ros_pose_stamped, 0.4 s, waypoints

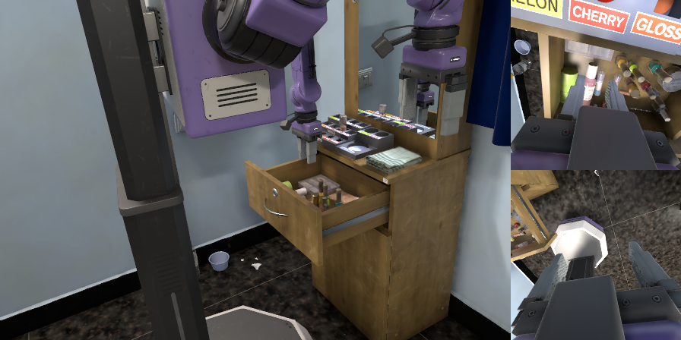R 365 -214 919, 0 0 -100, 0 -100 0, 94. L 384 325 645, -1 0 -100, 18 -98 0, 33. Base. Camera -116 -764 1159, 26 87 -41, 94 -33 -9
right_pose: {position: {x: 0.3655, y: -0.2142, z: 0.9192}, orientation: {x: -1.000, y: 0.000, z: 0.000, w: 0.001}}
right_gripper: {position: 0.0940}
left_pose: {position: {x: 0.3836, y: 0.3248, z: 0.6446}, orientation: {x: 0.996, y: 0.089, z: -0.007, w: 0.000}}
left_gripper: {position: 0.0330}
base: {forward: 0.0000, left: 0.0000, turn_left: 0.000}

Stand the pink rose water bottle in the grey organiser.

right_pose: {position: {x: 0.3656, y: -0.2140, z: 0.9191}, orientation: {x: -1.000, y: 0.000, z: 0.000, w: 0.000}}
left_pose: {position: {x: 0.3665, y: 0.3256, z: 0.5686}, orientation: {x: 0.998, y: 0.058, z: -0.008, w: 0.000}}
base: {forward: -0.0001, left: 0.0000, turn_left: 0.000}
